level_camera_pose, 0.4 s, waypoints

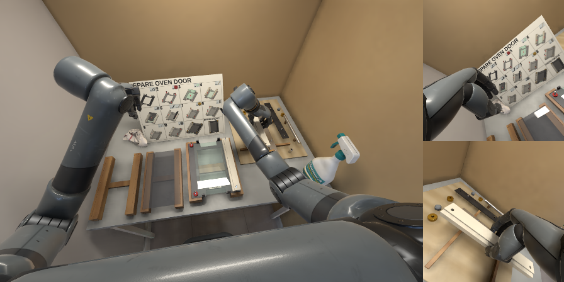R 219 586 516, 0 100 1, 98 0 19, 28, tips 17 25 123, 26 69 125, 6 70 125, -15 69 121. L -259 392 397, 0 100 0, 14 0 -99, 20, tips 17 -29 123, 25 -65 125, 6 -65 125, -13 -40 67. Base. Camera 668, 0 82 57, 100 0 0
R555646379500600501598500519028t500500500i500500500m500500500r500500500 L435598349500600500514500401020t500500500i500500500m500500500r500500500 B500500500

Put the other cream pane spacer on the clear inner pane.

R540643369500600500572500570014t503525492i499485496m500493498r500496499 Lt500499500
